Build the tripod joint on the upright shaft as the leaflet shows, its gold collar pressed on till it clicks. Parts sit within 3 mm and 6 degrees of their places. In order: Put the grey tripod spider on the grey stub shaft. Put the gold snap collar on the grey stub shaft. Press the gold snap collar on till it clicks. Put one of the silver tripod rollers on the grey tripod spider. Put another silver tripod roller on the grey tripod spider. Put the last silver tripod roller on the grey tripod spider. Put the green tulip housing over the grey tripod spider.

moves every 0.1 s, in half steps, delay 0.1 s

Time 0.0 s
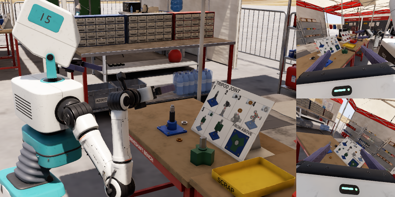C518 R511600584552513585582464455128e477666514 L432599672585509448450484415128e359666708

hold
B504500500
B515500500
B530500500
B544500501
B553500501
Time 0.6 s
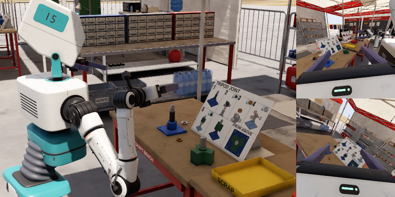C518 R517600589552512585582464455128e481665518 L438598677585509448450484415128e363666712

B558500501
B557500501
B553500501
B544500500
B531500500
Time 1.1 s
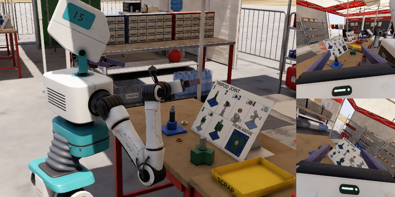C518 R541600610551513585582465456128e504666538 L461599697585509448450484415128e386666732

B516500500
hold
hold
hold
hold
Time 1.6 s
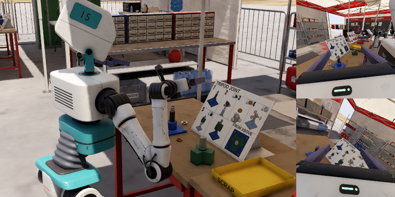C518 R545600613551513585582464456128e511665543 L466598701585509448450484415128e392666738

hold
hold
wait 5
L515510503501498502500
L534520506503496505500
L560536511504494507500
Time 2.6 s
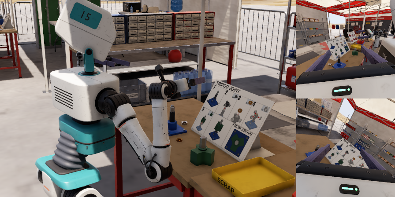C518 R545600614551513585582464456128e511666543 L467599701585510449451484415128e392666737

L581548515506492510500
L591554516507490512500
L594556517507488512500e532502495
L594558517507488512500
L594558517507488512493
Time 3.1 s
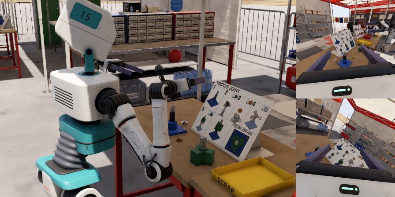C518 R545600614551513585582464455128e511665543 L491614705588522457460484410128e400666736

L593558520507490512500
L591560521506490510483
L589560522508490509500
L589560522508490509483
L589562522507490508500e546504480
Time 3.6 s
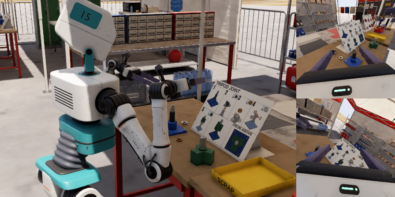C518 R545600614551513585582464455128e511665543 L513628710588533465468486406111e408666735

L589562522507492508489
L589562522507492508500
L588562523510490508497
L588562520510488508500
L590562514508488509500
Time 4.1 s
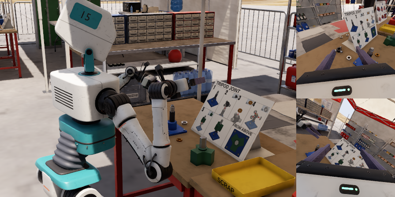C518 R545600614551513585582464455128e511665543 L537645716587542474476491403086e421665730

L589564513509488511500
L588564511509488511500
L587564509509486511500
L587562509509486511500
L574552507508490509500
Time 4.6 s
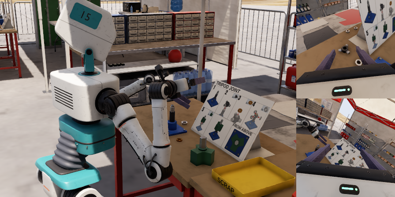C518 R545600614551513585582464455128e511665543 L561663719584552487487496401086e437659723

L555540507506492506500
L531522505502494503500
L513508502501496502500
hold
L502500499
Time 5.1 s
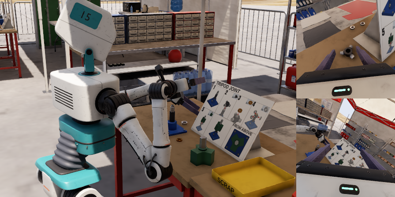C518 R545600614551513585582464455128e511665543 L574672720581558494493500400086e447653717

hold
hold
hold
L504506500500500500497
L511514498
L517524497
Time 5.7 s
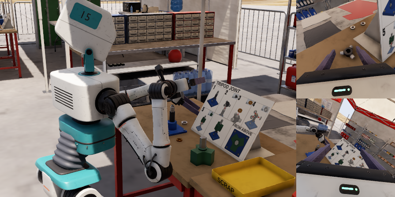C518 R545600614551513585582464456128e511665543 L574673720581558494493500400086e447652717

L522532498
L522532498499500498494
L520526498
L512516500
hold
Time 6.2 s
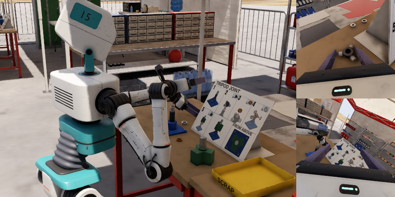C518 R545600614551513585582464455128e511665543 L580680720582557494493499400077e451650713

hold
hold
L500502500
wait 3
L500500500500500500460
L500500500500500500460
L500500500500500500460
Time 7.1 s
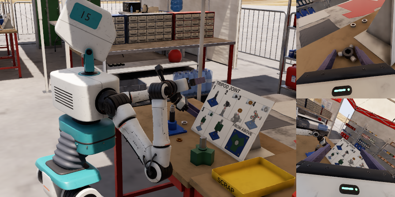C518 R545600614551513585582464456128e511665543 L580681720582557494493500400077e451650712

L500500500500500500460
L500500500500500500490
L500500500500500500490
L500500500500500500490
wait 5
L500490500
L500476500
L496452498e500494504
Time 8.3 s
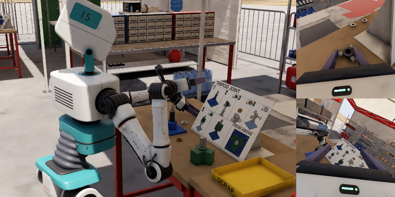C518 R545600614551513585582465456128e511666543 L580681720581558494493499400061e451650713

L488434491500502500500
L470426485498504501500
L455422478497504502500
L446422471495504503500
L444422468495504503500
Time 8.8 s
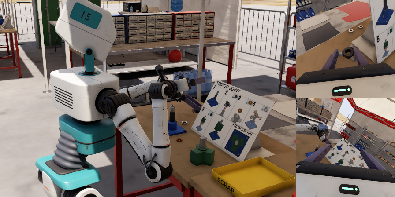C518 R545600614551513585582464456128e511666543 L574665717581559492491499400061e449649717

L442424465497504502500
L441428458e488504512
L441434451500500500500
L442438446502498499500
L442442441502496496500
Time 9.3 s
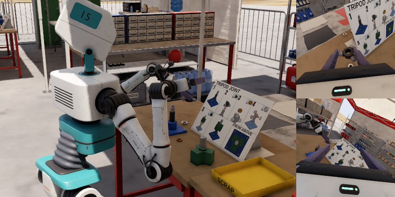C518 R545600614551513585582465456128e511666544 L558645707580560490490497401061e445650721

L441450440502496496500
L438474439e496516493
L438500439501500497500e491528489
L444522445e484538489
L454532453500500500500
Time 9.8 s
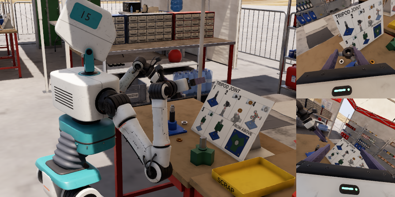C518 R545600614551513585582464456128e511666543 L542636691581558494493500400061e443653721

L471530471
L487524487500500500500
hold
L499504498
hold
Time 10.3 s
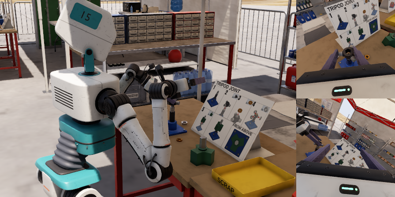C518 R545600614551513585582464456128e511665543 L535643684582558494493500400061e440660719

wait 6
L499496498
hold
hold
hold
L497500499
L500506500497500499500
L500510500
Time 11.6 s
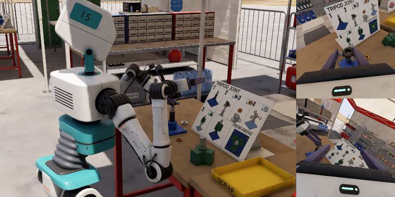C518 R545600614551513585582464456128e511665543 L535643684582558494493500400061e440660719

L500510500
L497510499
L498510501
L500510500
L500510500
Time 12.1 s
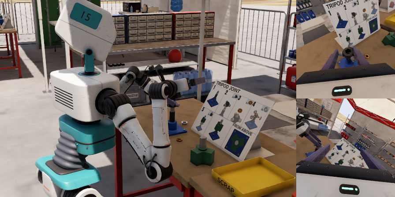C518 R545600614551513585582464456128e511665543 L535646684582557493493499400061e438662719

L500510500
L499512498
L499510498
L499508498
L499510498
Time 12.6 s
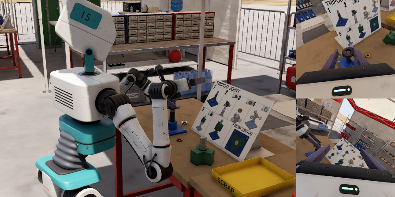C518 R545600614551513585582464456128e511665543 L535650684582557494493499400061e436663719

L499510498
L499508498
L499508498
L499510498
hold
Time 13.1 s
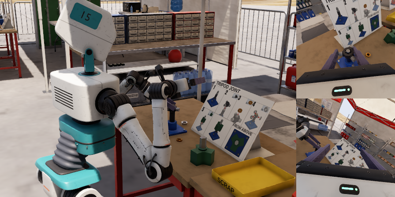C518 R545600614551513585582464456128e511665543 L535653684582557494493499400061e435665719

L499500498
hold
hold
L499500498500500500514
hold
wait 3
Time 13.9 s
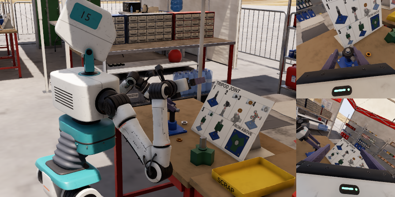C518 R545600614551513585582464456128e511665543 L535653684582557494493499400065e434666719

hold
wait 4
L501502502
hold
hold
hold
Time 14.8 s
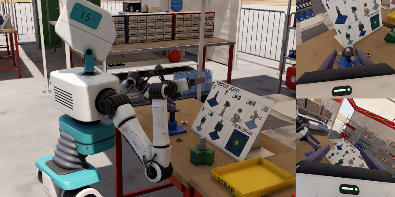C518 R545600614551513585582464456128e511666543 L535654684582557494493499400075e434666719

L496494500
L489484502
L480468502
L471454498
L470444485500502500500
L475440466500504500500e531448517
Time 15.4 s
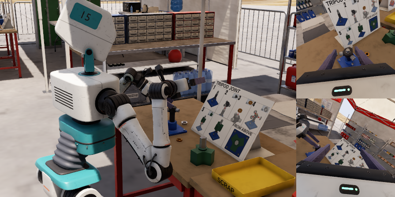C518 R545600614551513585582464456128e511666543 L531647684582557494493499400075e435663720

L491444438498506501500e542428520
L504454416497506499495e550434498
L511480408498504497500e544454484
L510510411500498493485e531478477
L508538419498492489500e519488482
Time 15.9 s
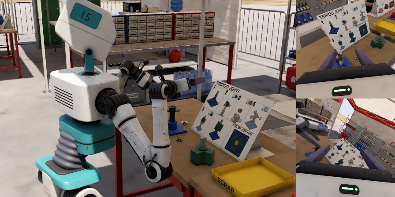C518 R545600613551513585582465455128e511666543 L529635667582556490489498401075e446648721

L507560426497488488491e514486489
L508576439498492489500e510478501
L511586456500500496500e503478512
L516596484500510504500e485498523
L520602507502518511500e468518533
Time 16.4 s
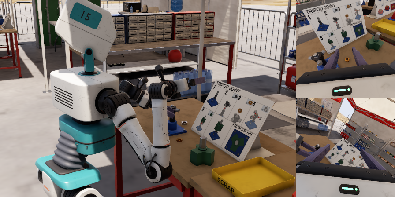C518 R545600613551513585582464455128e511666543 L532652649587549496496499400054e450644719

L522598513503520512500e466524529
L522584510502516511500e473520518
L524568505501510506500e486518504
L526550501e496516493
L521538497e501514490
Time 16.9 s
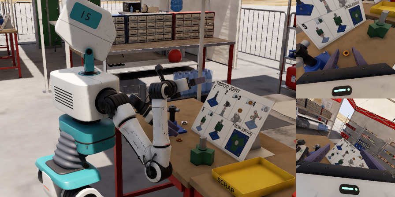C518 R545600614551513585582464456128e511665543 L538676650582556485482500402054e444648724

L517526497
L509514499
L503504498
hold
hold
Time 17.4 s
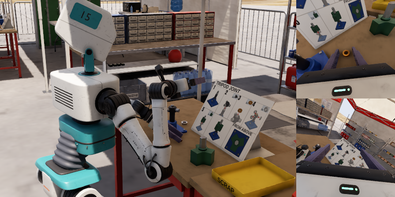C518 R545600614551513585582464456128e511665543 L542682650582556485482500402054e445651721

hold
L500500500500500500460
L500500500500500500460
L500500500500500500460
hold
L500500500500500500463
hold
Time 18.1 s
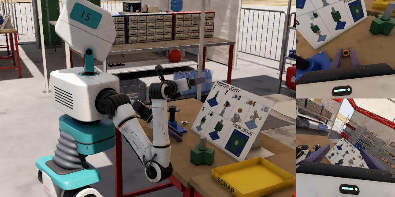C518 R545600614551513585582464456128e511665543 L542682650582556485482500402029e445651721

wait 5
L500490500
L500476500
L497456499
L495438499
L491420496501498502500
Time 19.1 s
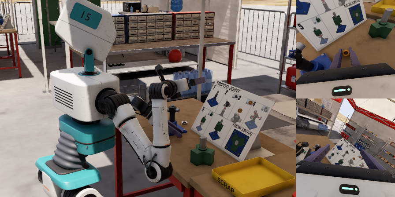C518 R545600614551513585582464456128e511666543 L542675650582556485482500402029e446648722

L485410495501494502500
L482406497500494500500e524446497
L483408507502494499500
L488416530501494497500
L490424550500496496500
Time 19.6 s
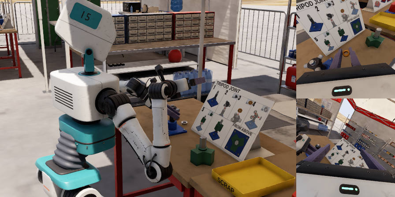C518 R545600614551513585582464456128e511666543 L538651650582556489486501401029e451636722

L493430567500496496500
L495438575500494496500
L497466581499490498500
L495498586499486503500
L495524582500484504500
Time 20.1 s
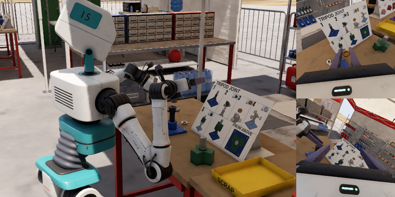C518 R545600614551513585582464456128e511666543 L536637670584554494493500400029e444629732

L496534568500484504500
L497532541499490503500
L498526517
L500514504500498500500
L501506502
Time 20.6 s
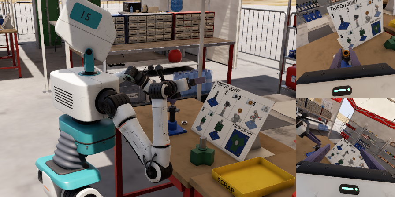C518 R545600614551513585582464456128e511666543 L535644682583556501502500400029e437633737

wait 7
L499498498
hold
hold
hold
L500502500
L499506498
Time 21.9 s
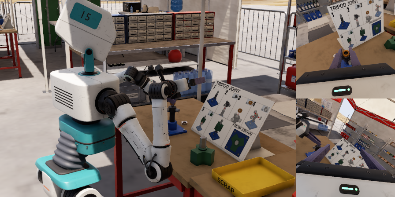C518 R545600614551513585582464456128e511666543 L535644682583556502502500400029e437633737

L499508498501500502500
L499510498
L500512500
L498512501
L499514498
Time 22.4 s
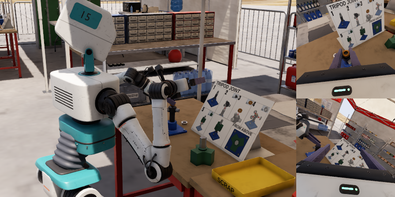C518 R545600614551513585582464456128e511665543 L535646682583556503503501400029e437634737

L499508498
hold
hold
L499502498500500500510
L499502498500500500506
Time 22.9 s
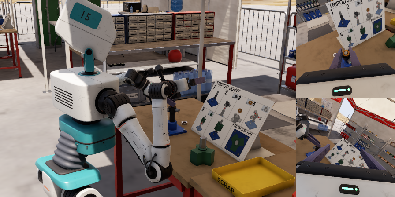C518 R545600614551513585582464456128e511666543 L535647682583556502503500400029e437635737

hold
hold
L501496502
L499486503
L498482501
